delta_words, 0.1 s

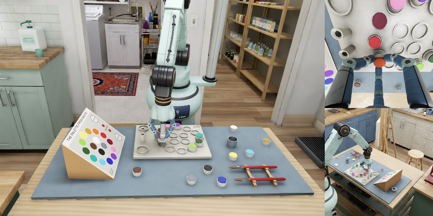R 13 522 773, 0 100 0, 89 0 -46, 25, tips 0 -19 146, 19 10 146, -18 10 146. Base. Camera 591, 1 45 89, 100 -3 0

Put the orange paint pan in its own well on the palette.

R down 9 tipaway 0 close 15t500511496i484492492m516492492 B500500500
